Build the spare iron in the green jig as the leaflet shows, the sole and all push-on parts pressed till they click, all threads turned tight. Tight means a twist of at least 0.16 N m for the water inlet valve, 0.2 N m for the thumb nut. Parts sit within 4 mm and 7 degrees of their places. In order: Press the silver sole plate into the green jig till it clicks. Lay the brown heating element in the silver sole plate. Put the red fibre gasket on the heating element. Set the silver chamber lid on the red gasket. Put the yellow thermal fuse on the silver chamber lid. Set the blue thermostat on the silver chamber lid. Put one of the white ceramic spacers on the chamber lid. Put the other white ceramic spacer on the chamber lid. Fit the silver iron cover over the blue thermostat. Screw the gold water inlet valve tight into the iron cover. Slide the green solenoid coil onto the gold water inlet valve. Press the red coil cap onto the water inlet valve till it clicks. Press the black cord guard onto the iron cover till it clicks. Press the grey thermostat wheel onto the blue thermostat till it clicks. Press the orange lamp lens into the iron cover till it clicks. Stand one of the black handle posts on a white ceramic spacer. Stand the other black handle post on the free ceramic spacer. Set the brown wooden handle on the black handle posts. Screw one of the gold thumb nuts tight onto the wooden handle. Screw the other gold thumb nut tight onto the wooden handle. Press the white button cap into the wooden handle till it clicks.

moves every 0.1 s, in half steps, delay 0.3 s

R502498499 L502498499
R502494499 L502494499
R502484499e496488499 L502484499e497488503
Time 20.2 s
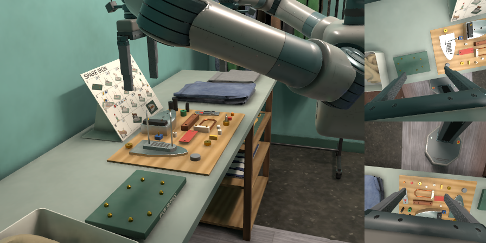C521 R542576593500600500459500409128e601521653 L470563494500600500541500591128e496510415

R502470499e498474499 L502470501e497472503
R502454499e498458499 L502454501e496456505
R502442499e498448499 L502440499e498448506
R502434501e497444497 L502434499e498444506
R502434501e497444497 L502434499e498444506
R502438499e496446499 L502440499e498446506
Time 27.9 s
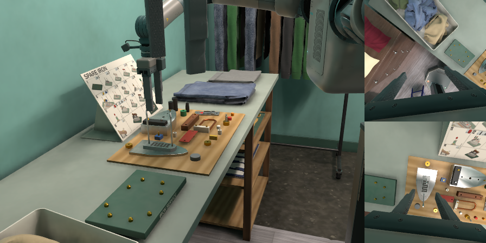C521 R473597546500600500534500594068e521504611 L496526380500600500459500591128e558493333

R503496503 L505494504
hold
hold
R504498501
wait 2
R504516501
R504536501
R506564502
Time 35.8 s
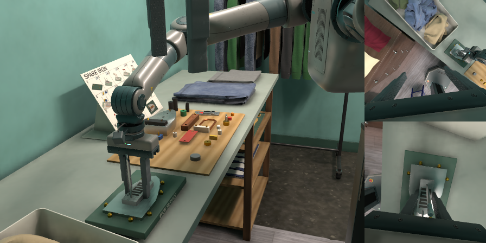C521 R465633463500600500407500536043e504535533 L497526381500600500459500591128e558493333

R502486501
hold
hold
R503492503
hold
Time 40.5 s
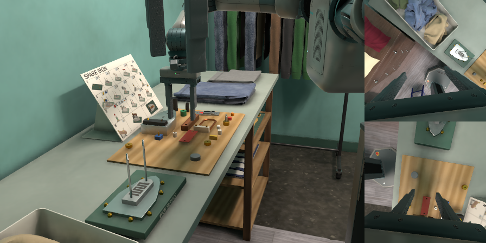C521 R498610549499600499406500534070e532513626 L497526381500600500459500591128e558493333

R562544654e630518585
R558540646
R552534628502500501500
R544530605
R533522575
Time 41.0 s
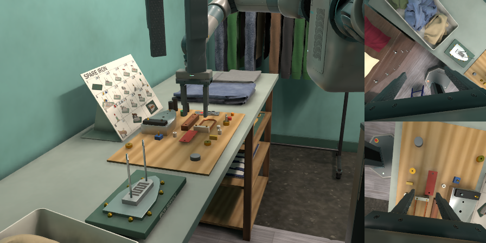C521 R511619581500600499406501533070e559516646 L497526381500600500459500591128e558493333

R521514551
hold
R505502512
hold
hold
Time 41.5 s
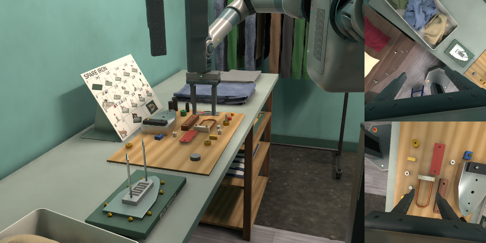C521 R518624599500600500406500533070e574518652 L497526381500600500459500591128e558493333

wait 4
R501498498
hold
hold
hold
R504510501
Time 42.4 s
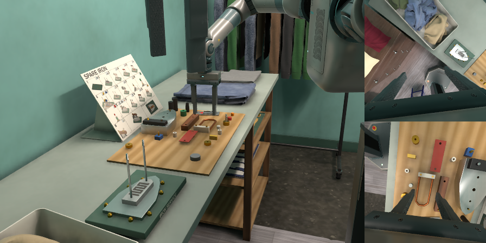C521 R519625600500600500406500533070e574519652 L497526381500600500459500591128e558493333

R506524502
R508542500500502500500
R506554500e477514492
R504554499
R504550501
R502536501
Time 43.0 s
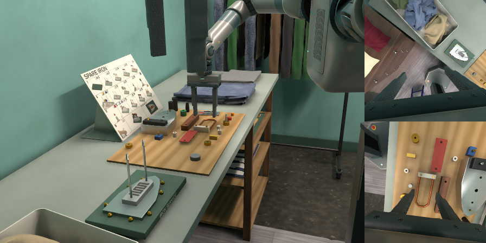C521 R519628600500600500406500534070e573520651 L497526381500600500459500591128e558493333

R502526501e493520496
hold
hold
hold
R502498501500500500485
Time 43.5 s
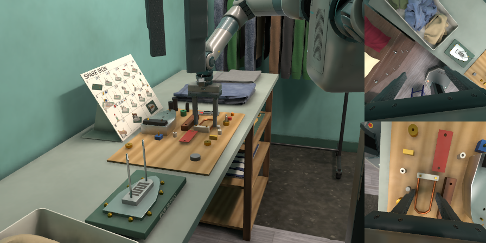C521 R519638600500600500406500534070e570523650 L497526381500600500459500591128e558493333

hold
hold
hold
hold
R502498499500500500490
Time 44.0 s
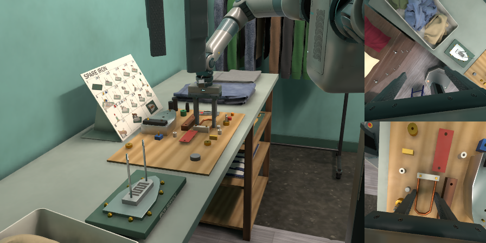C521 R519638600500600500406500534060e570524650 L497526381500600500459500591128e558493333

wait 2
R502486501
R502470501
R501446498
R500428494
R494426478
R484434458
R472446426
R461452400e407484460
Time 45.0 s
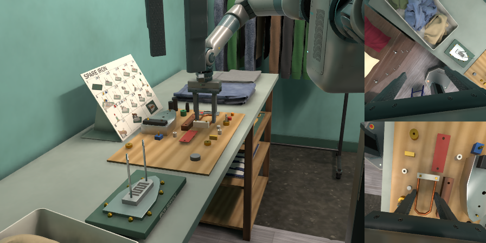C521 R519630600500600500406500534060e573521651 L497526381500600500459500591128e558493333

R453454375e381480443
R447452361499502502500e370480429
R447452353e367482416
R445450350e369482404
R445450350e374478397
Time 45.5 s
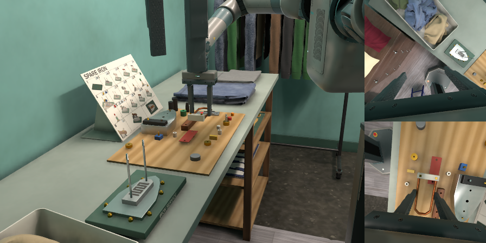C521 R512619582500600500406500534060e554517643 L497526381500600500459500591128e558493333

R443450350
R443450350498500499500
R443452350
R445452350e407480371
R445450350498502501500e416480367
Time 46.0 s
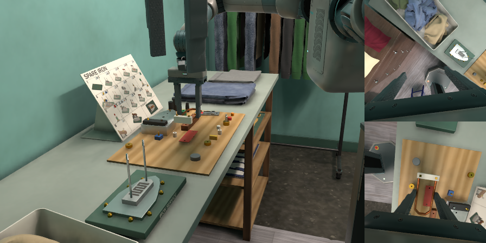C521 R499609551500600501406500535060e528513622 L497526381500600500459500591128e558493333

R445450352e425478364
R443450352e435480364
R445454350e442484356
R443456350
R443468350
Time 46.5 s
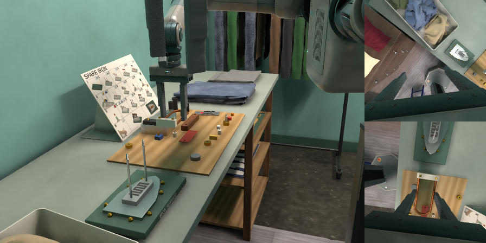C521 R487599520501600501407500536060e511508595 L497526380500600500459500591128e558493333

R442480347
R443490350499502502500
R448494357
R453496375
R461496398
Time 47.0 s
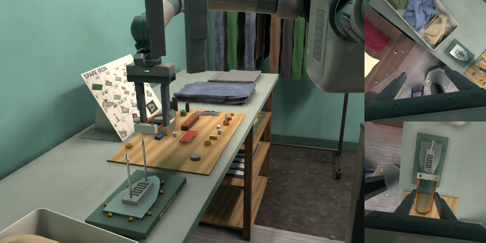C521 R474593488501600500407501536060e502508563 L497526380500600500459500591128e558493333

R472496428
R483498454
R491498479
hold
R500498500498500501500
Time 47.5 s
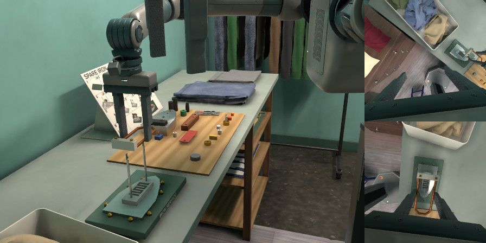C521 R465592465501600501407501537060e501511540 L497526380500600500459500591128e558493333

hold
hold
hold
hold
hold
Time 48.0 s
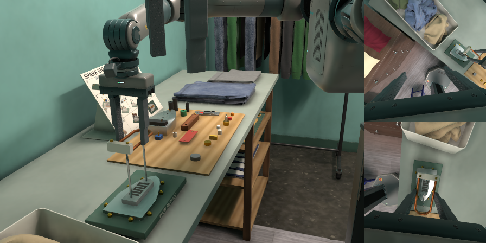C521 R464593463500600500407500537060e501511539 L497526381500600500459500591128e558493333

R503496503
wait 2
R503512503
R503532503
R503558503
R503574503
R503586503
R503592503
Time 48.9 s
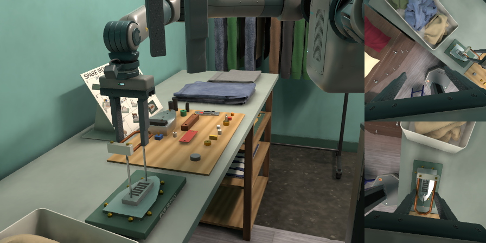C521 R465595463500600500407500537060e501513539 L497526380500600500459500591128e558493333

R503596503
R501594502
R501588502
R502576501
R504560501
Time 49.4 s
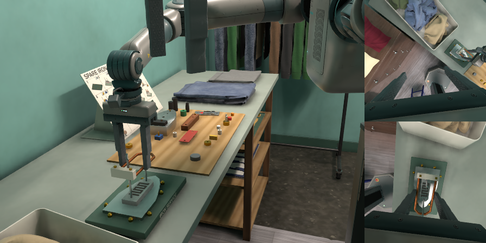C521 R465615463500600500407500537060e502526537 L497526380500600500459500591128e558493333

R504542501
R503530503
R501522502
R501514502
hold
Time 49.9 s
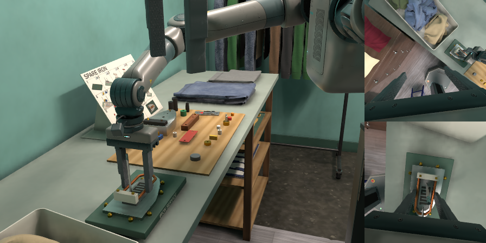C521 R465629463500600500407500537060e503534535 L497526380500600500459500591128e558493333

hold
R502498501
R501496498
R502494499
hold
R506496502
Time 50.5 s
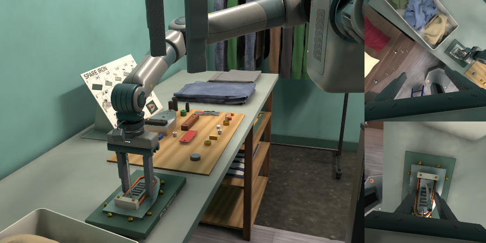C521 R465631463500600500407500537060e504536534 L497526381500600500459500591128e558493333

hold
R505498505
R502498507
R501496504
R499496502
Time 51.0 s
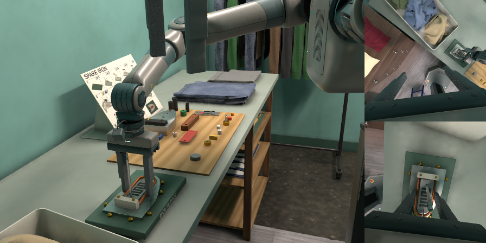C521 R465631463500600500407500537060e503535535 L497526380500600500459500591128e558493333

R498496499
hold
R502500501
R504504501
hold
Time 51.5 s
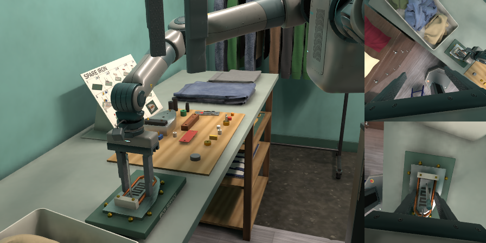C521 R464631463500600500407500537060e503535534 L497526380500600500459500591128e558493333

hold
hold
R506498500
R508496500
R508494502500500500500
R507496504
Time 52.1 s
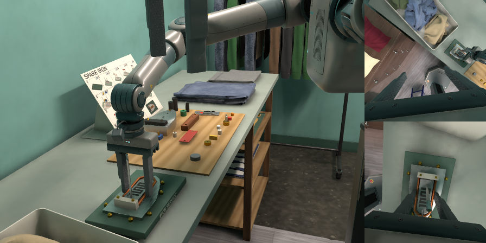C521 R464631463500600500407500537060e503536534 L497526381500600500459500591128e558493333

R503496505
R500496506
R499496504
R498496501
R499498498
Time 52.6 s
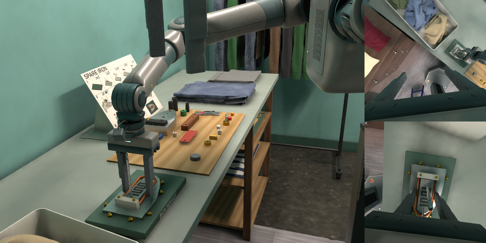C521 R465631463500600500407500537060e503535535 L497526381500600500459500591128e558493333

R499498496
R503496497
R505496497
R506500502
R505504504
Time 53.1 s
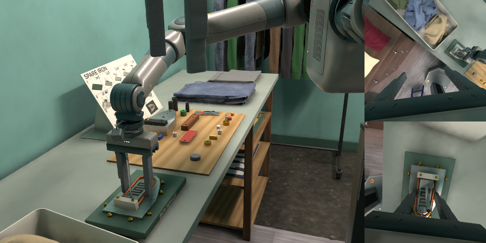C521 R464631463500600500407500537060e504536534 L497526380500600500459500591128e558493333

hold
hold
R504500507
R504496507
hold
R500494506
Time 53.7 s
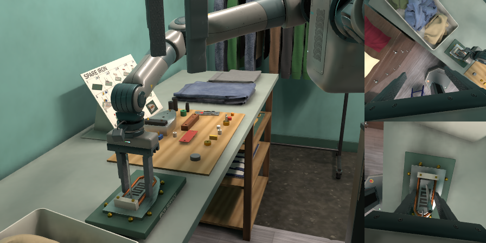C521 R464631463500600500407500537060e504535534 L497526380500600500459500591128e558493333

R499494502
R500494500
R503496497
hold
R504498499
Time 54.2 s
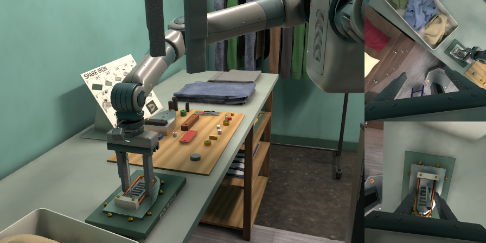C521 R464631463500600500407500537060e503535535 L497526380500600500459500591128e558493333

R506498502
R507496504
R505496505
R503500505
R501504502
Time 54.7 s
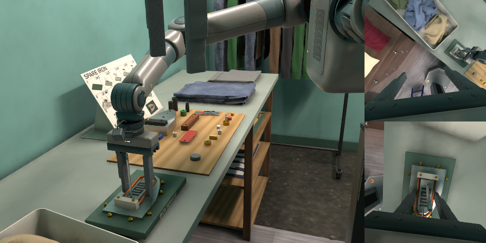C521 R465631463500600500407500537060e503535534 L497526380500600500459500591128e558493333

hold
hold
hold
R500498500
R499494498
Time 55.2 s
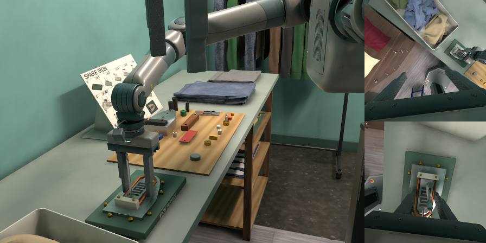C521 R465631463500600499407500537060e503536535 L497526381500600500459500591128e558493333

R499494496
R503494497
R508496502
R509496505
R506496508
R504496507
